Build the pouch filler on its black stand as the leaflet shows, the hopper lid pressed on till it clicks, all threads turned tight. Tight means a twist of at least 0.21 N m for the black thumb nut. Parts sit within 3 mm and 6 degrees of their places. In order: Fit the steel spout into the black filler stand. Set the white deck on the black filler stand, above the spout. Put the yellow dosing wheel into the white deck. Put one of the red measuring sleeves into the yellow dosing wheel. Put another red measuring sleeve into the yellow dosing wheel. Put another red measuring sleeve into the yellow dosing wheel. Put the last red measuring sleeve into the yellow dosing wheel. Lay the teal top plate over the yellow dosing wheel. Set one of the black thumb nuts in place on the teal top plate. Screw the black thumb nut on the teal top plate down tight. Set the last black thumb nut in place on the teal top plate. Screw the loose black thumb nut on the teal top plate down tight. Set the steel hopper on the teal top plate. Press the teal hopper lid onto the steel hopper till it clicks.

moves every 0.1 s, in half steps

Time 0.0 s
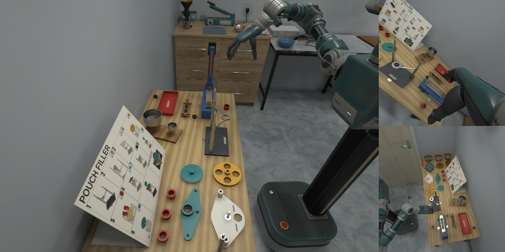C540 R562591482501600499400501495096t515488623i521606624m504606625r487607622l472604602e650559535

R501498498
Rt500499499i500502499
Rt500492497i500509496m500505498r500503499
Rt498485492i500518489m500512493r500509495l499505497
Rt500480488i500521486m500520487r500516490l499511492
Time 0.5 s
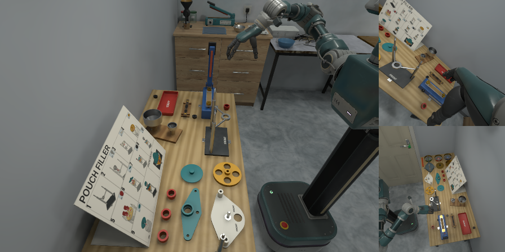C540 R562591482501600499400501495096t515481620i521613621m504612623r487610620l472605602e649559535

Rt500484487i500515488m500515488r500517488l498518484
Rt499490491i500509492m500510492r500511491l499513488
Rt500496494i500504495m500506494r500507494
Rr500505495l499504495
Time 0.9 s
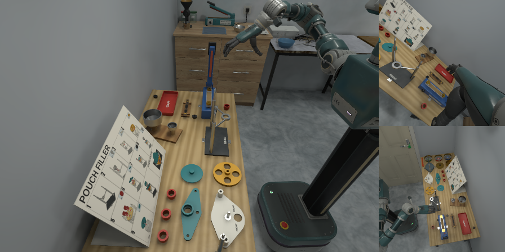C540 R562591482501600499400501495096t514464607i521629608m504628610r487627608l470622587e649559535

Ri500501499
B501504500
Rr500501499 B504513500
B509526499
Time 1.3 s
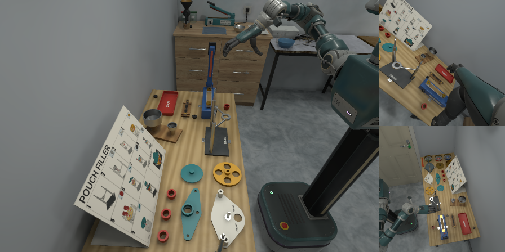C540 R562591481501600499400501496096t515464606i521630607m504630608r487630604l469624585e649559533

B514538499
B517549499
B519557499
B520561499
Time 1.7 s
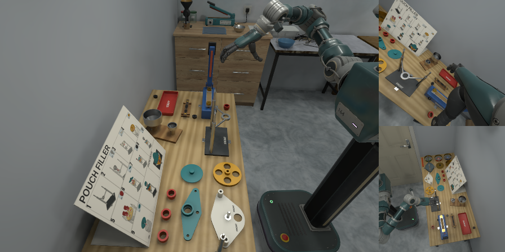C540 R556591461501600499400501496096t515464606i521630607m504630608r487631604l469624585e644558514

B521562499
B520560499
B519556499
B517548499
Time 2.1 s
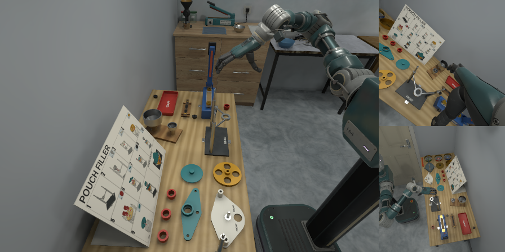C540 R549591436501600499400501496096t515464606i521630607m504630608r487631604l469624585e636559488

B513538499
B509527499
B504514499
hold
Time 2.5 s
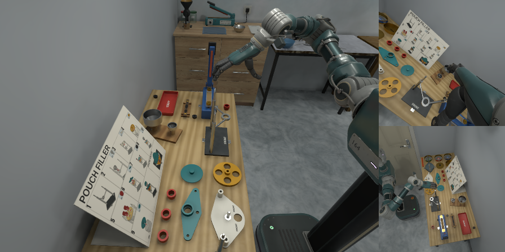C540 R545591424501600499400501496096t515464606i521630607m504630608r487631604l469624585e633560476

hold
hold
hold
hold
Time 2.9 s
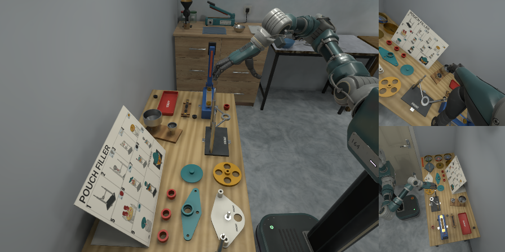C540 R545591425501600499400501496096t515464606i521630607m504630608r487631604l469624585e633559476

hold
hold
hold
B500499500
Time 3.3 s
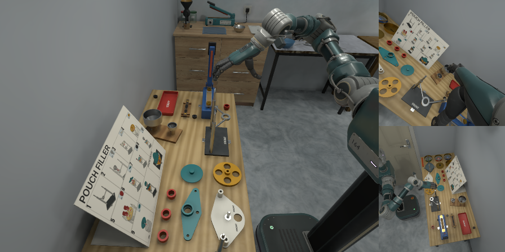C540 R545591424501600499400501496096t515464606i521630607m504630608r487631604l469624585e633559476

B499492500
B498481500
B497471500
B496466500
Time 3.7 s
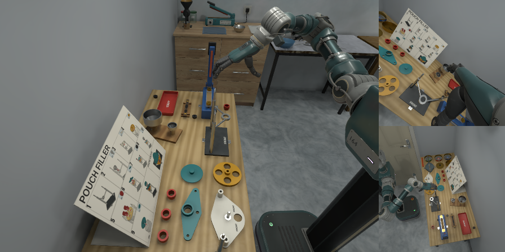C540 R546591430501600499400501496096t515464606i521630607m504630608r487631604l469624585e634560483

R502500500 B496469500
B497479500
hold
hold
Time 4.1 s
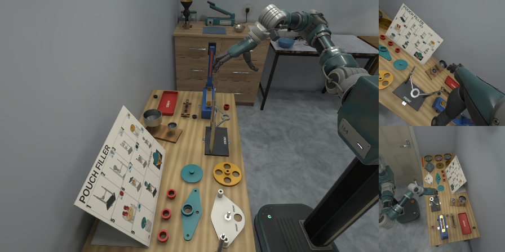C540 R547591441501600499400501496096t515464606i521630607m504630608r487631604l469624585e634558492

hold
hold
hold
hold
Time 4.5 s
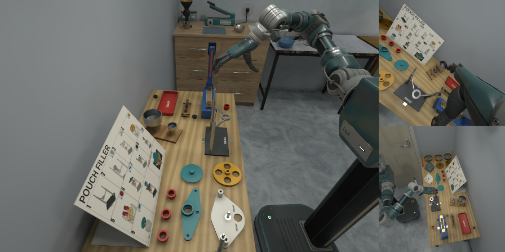C540 R547591439501600499400501496096t515464606i521630607m504630608r487631604l469624585e634559491

hold
hold
hold
hold
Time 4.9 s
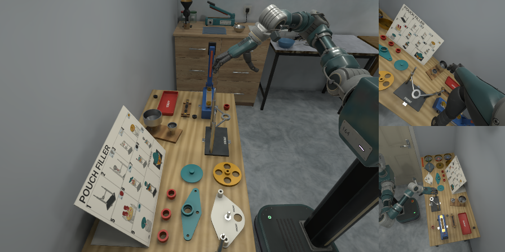C540 R547591440501600499400501496096t515464606i521630607m504630608r487631604l469624585e634559491

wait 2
R502498501500502500500
R501500506498504500500
R501500512496506501500e508520506
R500502518496508501500e510520506
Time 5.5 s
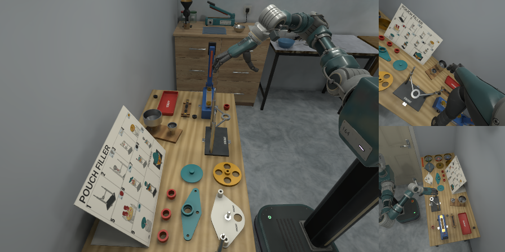C540 R546591441501600498400501499096t515464606i521630607m504630608r487631604l469624585e635561492

R500502523496510501500e510524508
R500504525494512501500e508532508
R499506527492512500500e509536510
R499508527492512500500e506538509
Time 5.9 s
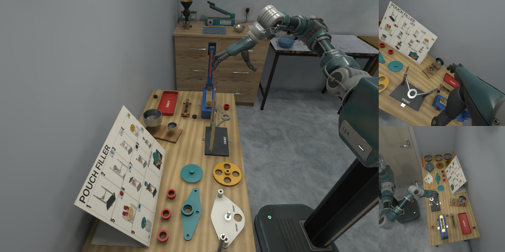C540 R546592447500600493400500507096t515464606i521630607m504630608r487631604l469624585e637565493

R497510528492514500500e504542509
R494514524492514500500e498548509
R491516523492512500500e491548506
R488518517489512499500e491546506
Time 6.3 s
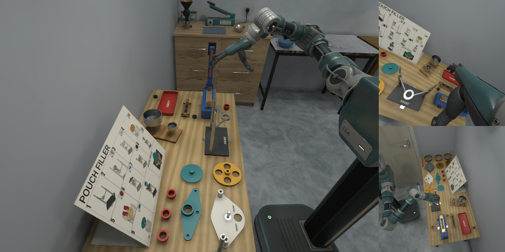C540 R545595452499599487401501516096t515464606i521630607m504630608r487631604l469624585e637574495

R484518512489512499500e483542504
R483518504491510498500e476536502
R479518497493508498500e473534499
R475516492495506497500
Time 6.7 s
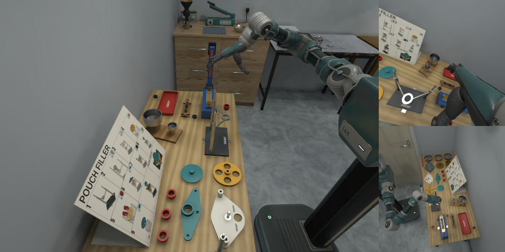C540 R541599454499598480403504523096t515464606i521630607m504630608r487631604l469624585e632583495

R472514486495504497500
R471510483497504497500e457522494
R470508479e466488496
R471500474503502497500
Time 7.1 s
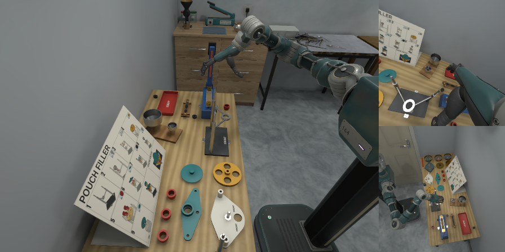C540 R535602452501597477404507525096t515464606i521630607m504630608r487631604l469624585e622589494

R470498472505502497500e457490492
R470494470506500499500e461480491
R473488474508500500500e465476492
R475488475510502500500e460482489
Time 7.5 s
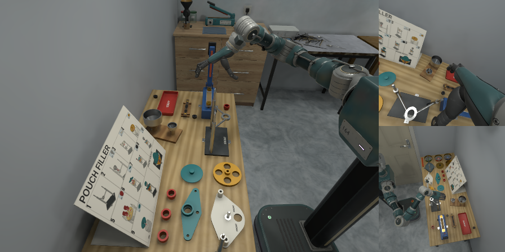C540 R528601446503598481404508526096t515464606i521630607m504630608r487631604l469624585e612586491

R476482477513502501500
R478480479513502501500
R483480482513502501500
R486480485511502501500
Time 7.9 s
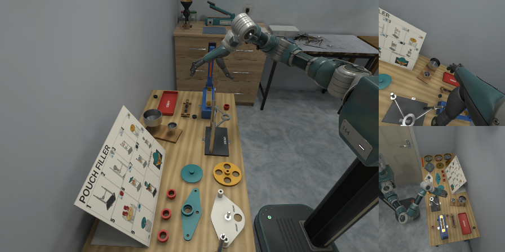C540 R523598442502599490404505529096t515464606i521630607m504630608r487631604l469624585e603584488

R486480487511502503500
R489480490511502503500
R492482492509504502500e501456496
R495486495506502500500e515434502
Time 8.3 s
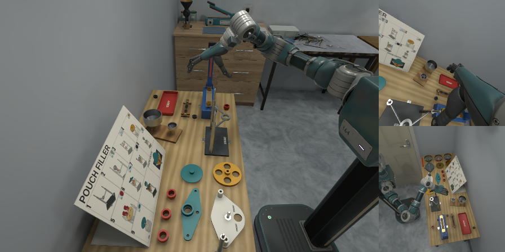C540 R520594441501600497405502530096t515464606i521630607m504630608r487631604l469624585e599580485

R500486498505502503500e513452501
R501492496504502501500
hold
R500500498500500500500
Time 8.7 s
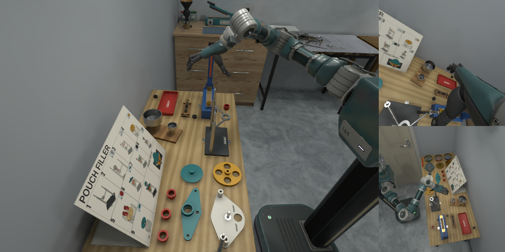C540 R519593441500600500405500532096t515464606i521630607m504630608r487631604l469624585e600574485

hold
hold
R503498497
hold
R503498495
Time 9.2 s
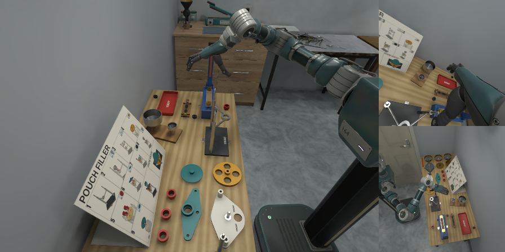C540 R519593441500600500405500532096t515464606i521630607m504630608r487631604l469624585e600574485

R505496495
hold
hold
hold
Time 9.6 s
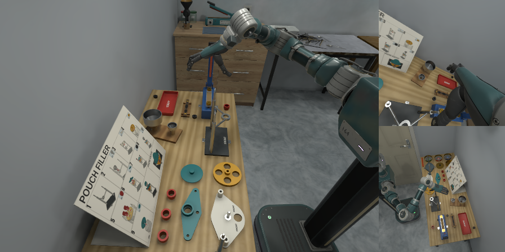C540 R519593440500600500405500532096t515464606i521630607m504630608r487631604l469624585e600574485

R493512498500506500500t500503504i500496504m500497504r500497503l502496504
R483528498500514500500t500509508i500490508m500491508r500491508l502492509
R465554499500528500500t500511510i500487511m500488510r500489510l502489511
R449576500500540502500t500510507i500486509m500487509r500488509l501488510
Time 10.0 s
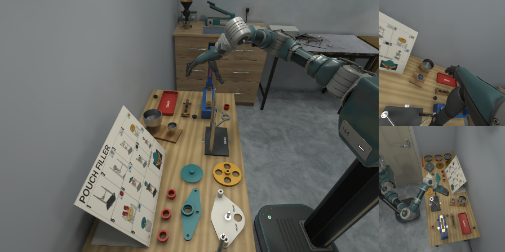C540 R514600441500600499411501545096t515473614i521620616m504620617r487621613l472614595e597575484

R436596499502550501500t500507505i500486509m500487508r500487508l500489508
R430604501502556500500t500505503i500486507m500487507r500487507l500491506
R428606499500556500500t500504502i500487505m500488504r500488505l500491506
R428606501500556502500t500504502i500487502m500489502r500489503
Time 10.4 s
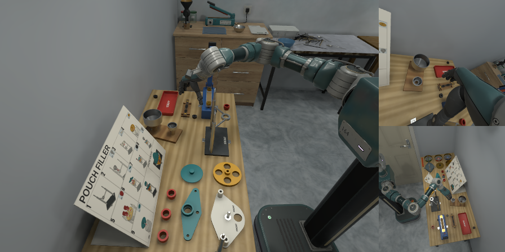C540 R499622441501600500435501576096t515480619i521602625m504604625r487605621l472601604e583581474

R428606501500556502500t500507504i500491501m500490501r500490501l501494503
R430606501500556502500t500508504i500490500m500488500r500488500l501493503
R434598500502554501500t500511504i500489500m500487500r500488500l500495502
R442588500502548501500t500513502i500495500m500489500r500489500l500495502
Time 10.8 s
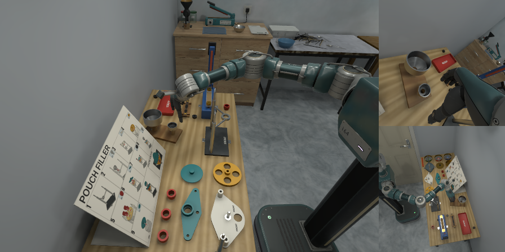C540 R484644442501600500469500595083t515491624i521588625m504589625r487591622l473591609e568589457

R459564500500534502500t500510501i500496500m500495500r500495500l499496501
R475538500500520502500t500511500i500498500m500498500r500497500
R490514500500510502500t500506500i500499500l500499500
Rt501510501i500494500m500497500
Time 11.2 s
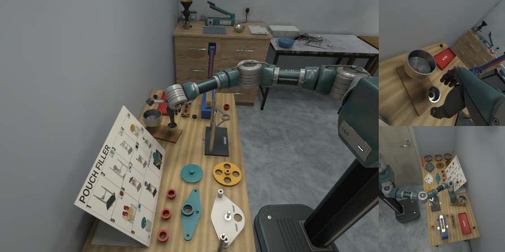C540 R479651442500600500483500598068t515503624i521586625m504586625r487586622l472588609e562594445

Rt500502500i500499500m500499500
Rt500503500i500499500
R501500498t500514499i500495500m500497500
R502510500t500501500i500501500m500501500
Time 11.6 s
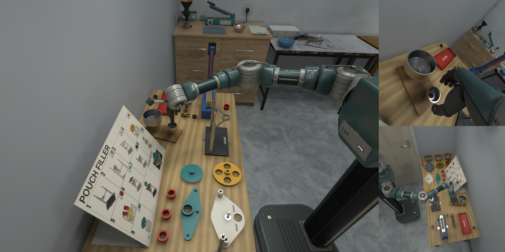C540 R479651442500600500482500598059t515509625i521583625m504584625r487586622l473588609e562594445

R500522502t500499500
R500536502i500504500
R502542500
R502538500
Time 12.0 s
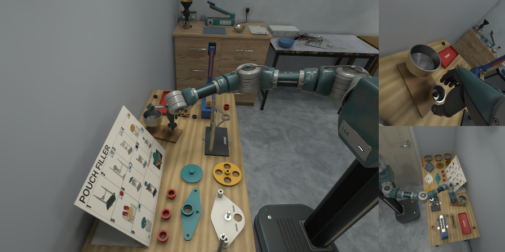C540 R478659443500600500482500598061t515508625i521585625m504585625r487586622l473588609e562597444

R502528500
R502514500
hold
R504498499
hold
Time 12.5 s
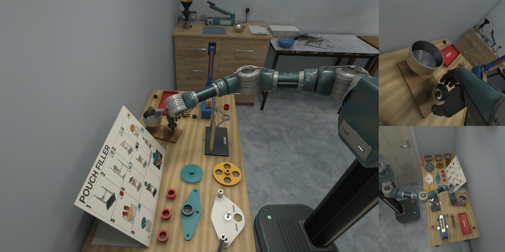C540 R478662443500600500482500598062t515508625i521585625m504585625r487586622l473588609e562599443

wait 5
Rt500505500i500495500m500495500r500495500l500495500
hold
Ri500495500m500495500r500495500l500496500
Rt500504500i500495500m500495500r500495500l500496500
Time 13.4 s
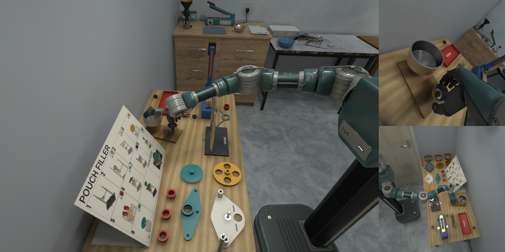C540 R478662443500600500482500598053t515512625i521581625m504581625r487582622l473583609e562599443

Rt500504500i500495500m500495500r500495500l500496500
Rt500504500i500495500m500495500r500495500l500496500
Rt500504500i500495500m500495500r500495500l500496500
Rt500499500i500499500m500495500r500495500l500496500
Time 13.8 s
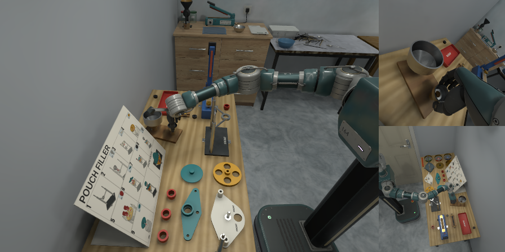C540 R478662443500600500482500598044t515516625i521575626m504575625r488575622l473578609e562599443

Rt500501500i500499500m500501500r500494500l500495500
Rt501510498i500495499m500499499l500495500
Rt501520496i500490498m500497499
Rt502524495i500487498m500494499
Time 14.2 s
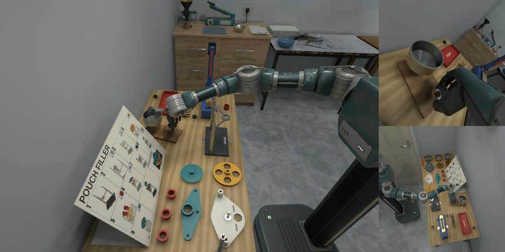C540 R478662443500600500482500598042t515518624i521575626m504575625r488569622l473572609e562599443

R502488500i499487497m500493498
R502472500t501522495i499485497m500491498r500499500l500498500
R504444499i499484497
R503412497r500499500
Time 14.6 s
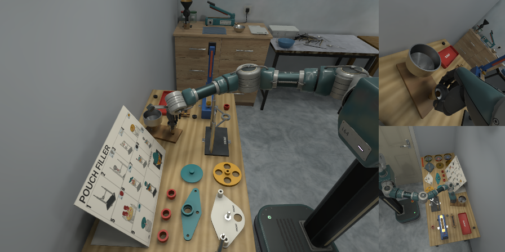C540 R478659443500600500482500598040t515519624i521575626m503575625r488569622l472571609e562596444

R510386498500498500500
R521372495500492500500
R546376495500486500500
R576390489500480500500
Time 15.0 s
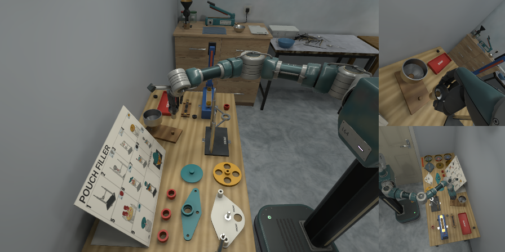C540 R483633442500600500477500597040t515519624i521574626m503574625r488568622l472570609e565585452

R601414485500480500500
R618438479500484500500e560462576
R627456472500488498500e562448565
R633464471500490498500e565434556
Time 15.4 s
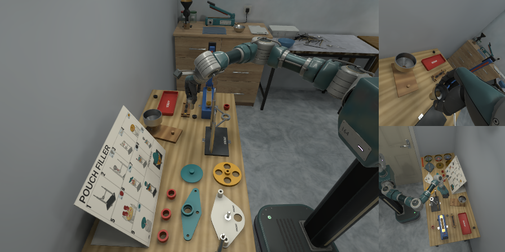C540 R506618439499600501466499594040t515519624i521574626m503574625r488568622l472570609e578576469

R635468470500490498500e567428547
R635468472500490498500e569428538
R621488474500492498500e561440528
R599524477500494498500e544462518
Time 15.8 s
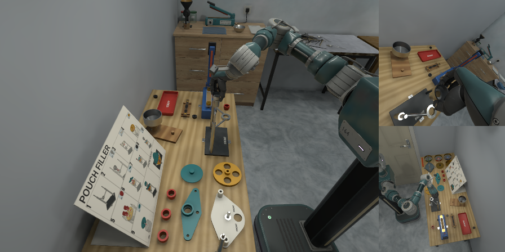C540 R533613434498600501459498591040t515519624i521574626m503574625r488568622l472570609e592562477

R566548484e524486513
R531550492
R510534498
R503516497
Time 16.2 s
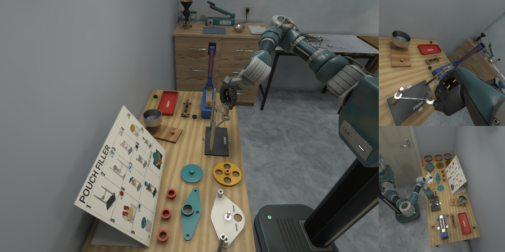C540 R541622432499600501458499591040t515519624i521574626m503574625r488568622l472570609e594561478

hold
hold
R501498498
R502500500
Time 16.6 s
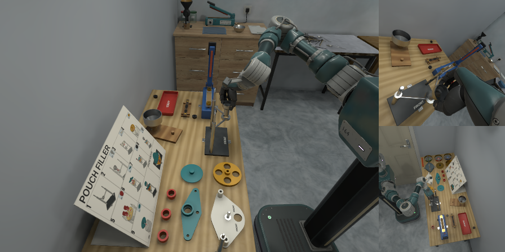C540 R541623432500600501458499591040t515519624i521574626m503574625r488568622l472570609e594561478

R502504500
R502506501501500498500
R502508501
R502508500502500500500
